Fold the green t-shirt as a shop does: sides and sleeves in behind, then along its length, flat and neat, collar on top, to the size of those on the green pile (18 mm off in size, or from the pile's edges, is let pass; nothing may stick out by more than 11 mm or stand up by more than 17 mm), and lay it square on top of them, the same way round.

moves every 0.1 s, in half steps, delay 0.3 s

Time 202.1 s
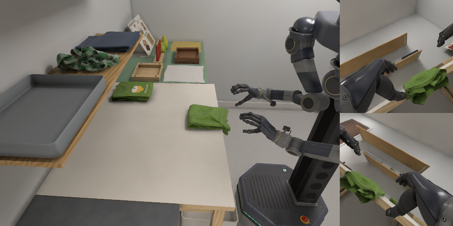C535 R593670520411538476467408480084t515498624i521596626m504596625r488597622l472597606e674651476 L589669460414531541528595486078t515498625i521406626m504405625r488403622l473405607e672648372

R462428499538480521500e515534570
R465412441546466533500e515528566
R475404402547458541500e515522560
R486416394532466534500e519512548
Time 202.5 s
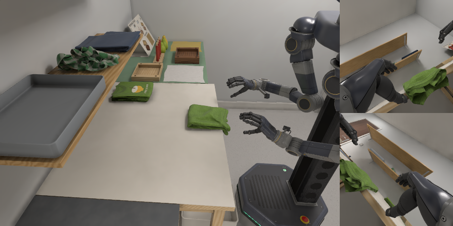C535 R588663532410539481470413462084t515497624i521596626m504596625r488597622l472597606e678659490 L589669460414531541528595486083t515502625i521404626m504404625r488403622l473405607e672648372

R485444416504486516500e536498527
R483470444480506496500e552486511
R485486460470516482500e564478507
R490498468468518476500e568474513
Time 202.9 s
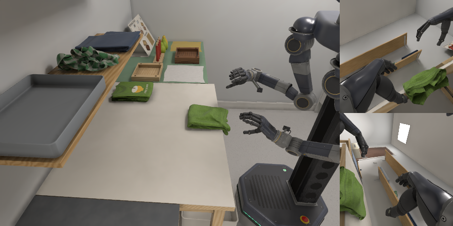C535 R582643514409524467504426433084t515497624i521596626m504596625r488597622l472597606e681664503 L589669460414531541528595486083t515502625i521404626m504404625r488403622l473405607e672648372

R496506474468518474500e568472521
R502512478470518472500e568470531
R508516482474518472500e563470541
R514522488478518470500e559468547
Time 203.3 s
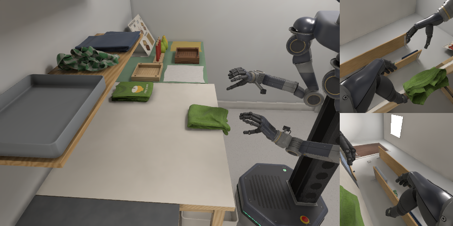C535 R578639503409527469492415447084t515497624i521596626m504596625r488597622l472597606e694660506 L589669460414531541528595486083t515502625i521404626m504404625r488403622l473405607e672648372

R520526494482518470500e553468553
R524530498484518470500e547468559
R526532504486518470500e541468565
R528532508490518472500e533468566
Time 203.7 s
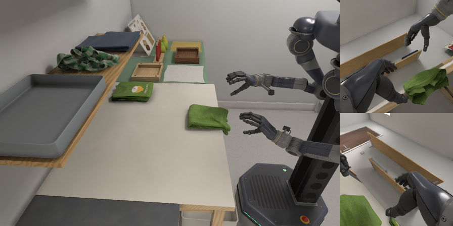C535 R580643499413542474467411467084t515497624i521596626m504596625r488597622l472597606e707654515 L589669460414531541528595486083t515502625i521404626m504404625r488403622l473405607e672648372

R532530512494518474500e525468566
R532530516496516476500e519470566
R532526518498516478500e511472564
R530526520500516478500e507472562
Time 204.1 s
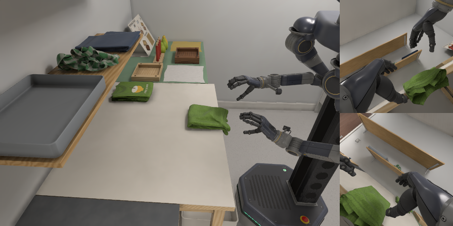C535 R586651500421558480445419482084t515497624i521596626m504596625r488597622l472597606e716647528 L589669460414531541528595486083t515502625i521404626m504404625r488403622l473405607e672648372

R528522522500514482500e501474558
R526518522502512484500e499476552
R524514520504510486500e497480546
R520512518504508488500e495484538
